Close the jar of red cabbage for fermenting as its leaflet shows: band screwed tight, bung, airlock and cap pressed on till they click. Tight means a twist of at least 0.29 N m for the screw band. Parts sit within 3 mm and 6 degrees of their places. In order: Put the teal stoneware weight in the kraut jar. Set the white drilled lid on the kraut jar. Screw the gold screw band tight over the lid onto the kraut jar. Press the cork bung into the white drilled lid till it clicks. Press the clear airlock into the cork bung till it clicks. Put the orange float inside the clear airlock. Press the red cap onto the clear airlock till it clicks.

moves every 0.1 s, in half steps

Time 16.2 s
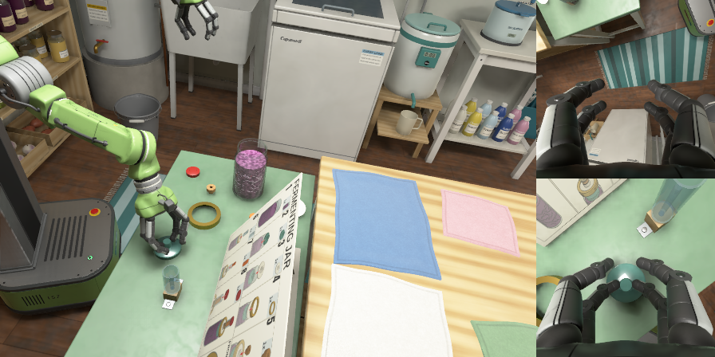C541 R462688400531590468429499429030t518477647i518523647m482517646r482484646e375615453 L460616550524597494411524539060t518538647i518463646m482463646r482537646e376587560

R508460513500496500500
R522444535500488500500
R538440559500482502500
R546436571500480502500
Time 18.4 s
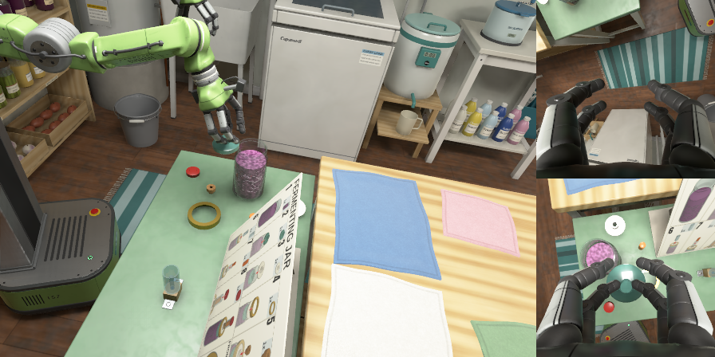C541 R494638450543590488473500404030t518477647i518523647m482516646r482484646e393596464 L460616550524597494411524539060t518538647i518463646m482463646r482537646e375587560

R518502513
R536504524
R557504539
R569508548
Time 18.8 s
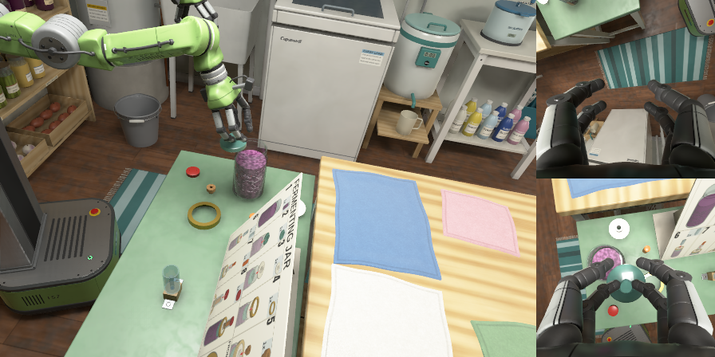C541 R500639454543590488473500404030t518477647i518523647m482516646r482484646e399593466 L459616550524597494411525539060t518538647i518463646m482463646r482537646e375587560

R567512548
R553518540
R530524523
R512530510
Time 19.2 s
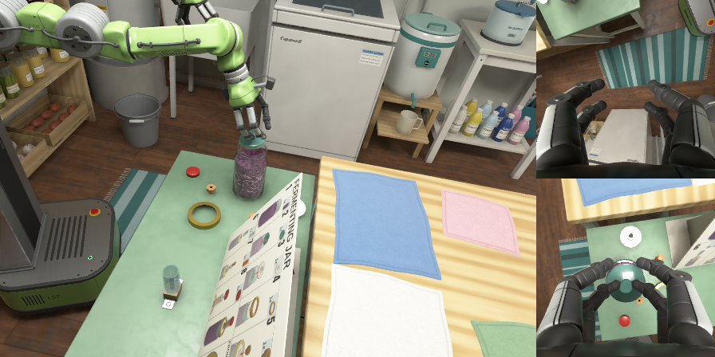C541 R511641461542590488473500404030t518477647i518523647m482516646r482484646e409588469 L460616550524597494411524539060t518538647i518463646m482463646r482537646e375587560

R503538504
R502542502
R504542501
R506538501
